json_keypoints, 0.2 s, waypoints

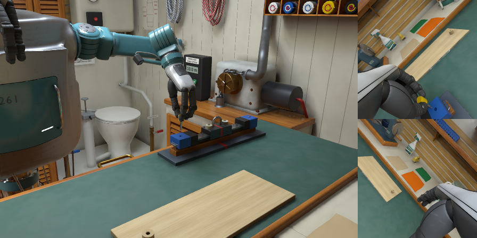R 409 -129 326, 0 0 -100, 100 0 0, 96, tips 15 -12 123, 21 106 124, 4 106 125. L 476 274 127, 0 0 -100, -98 20 0, 8, tips 16 -35 123, 24 -58 125, 6 -58 124. Camera 1001 -343 391, -62 72 -32, 75 66 1
{"right": {"points": [408.7, -129.1, 445.9, 350.7, -128.9, 326.0, 466.7, -128.9, 325.9], "thumb": [15.0, -12.0, 123.1], "index": [21.2, 105.6, 124.3], "middle": [4.0, 106.3, 125.3]}, "left": {"points": [475.3, 274.2, 247.0, 462.1, 276.7, 126.9, 489.4, 271.0, 127.0], "thumb": [15.6, -35.2, 123.2], "index": [23.7, -58.4, 125.2], "middle": [5.9, -57.7, 124.4]}}

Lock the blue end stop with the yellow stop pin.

{"right": {"points": [408.6, -128.7, 445.8, 350.6, -129.3, 325.8, 466.6, -128.0, 325.7]}, "left": {"points": [474.9, 274.3, 236.0, 465.4, 276.5, 115.9, 484.9, 272.3, 116.0], "thumb": [15.8, -45.0, 120.1], "index": [22.7, -53.3, 123.6], "middle": [5.8, -52.8, 122.3]}}
